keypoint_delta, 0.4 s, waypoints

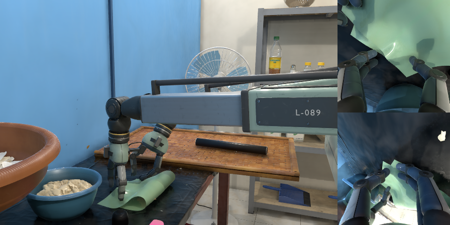R -97 391 998, -47 81 -34, 86 50 2, 14, tips 0 -17 145, 12 13 145, -12 16 147. L -151 396 895, -5 100 3, 36 5 -93, 70, tips 0 43 146, 12 -44 146, -12 -44 147. Camera 415, 0 18 98, 100 0 0

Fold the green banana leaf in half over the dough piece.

R504505498489493500510505500t500500500i500524506m500499500 L503507507494496483504504496t500501500i500500500m500500500
